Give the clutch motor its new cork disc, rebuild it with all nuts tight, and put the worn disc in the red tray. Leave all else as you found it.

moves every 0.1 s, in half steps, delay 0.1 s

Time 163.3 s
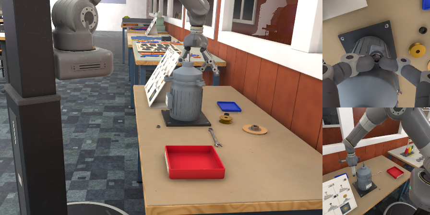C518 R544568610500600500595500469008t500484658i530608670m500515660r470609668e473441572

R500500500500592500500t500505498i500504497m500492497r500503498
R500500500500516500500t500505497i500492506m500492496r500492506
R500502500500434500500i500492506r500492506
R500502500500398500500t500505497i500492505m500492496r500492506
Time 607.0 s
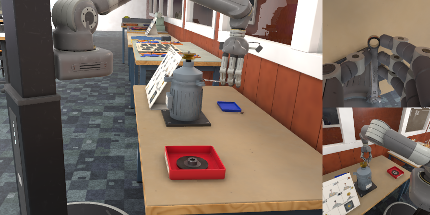C518 R578567560497600494464493407008t500481675i530512678m500511678r470512678e487471586

R505498507500494500500
R506498503
R504500500
hold
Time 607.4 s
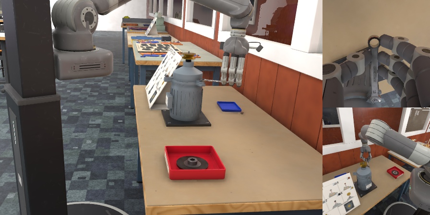C518 R579567561497600493467493406008t500481675i530513678m500512678r470513678e488471586

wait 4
R500498498
R502498496
hold
hold
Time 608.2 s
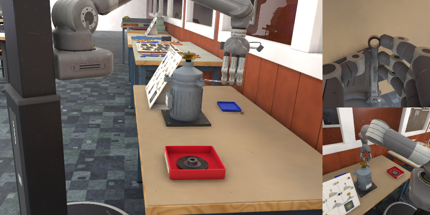C518 R579566561497600493467493406008t500481675i530513678m500512678r470513678e488471586

hold
R504500498
R510500499
R514500499
R514500499
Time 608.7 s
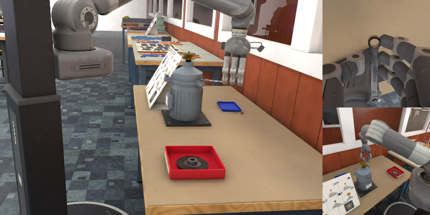C518 R580567561497600493467493406008t500481675i530513678m500512678r470513678e489471585

R514500499
R514496499500498500500
R508480499500496500500
R496468498500492500500
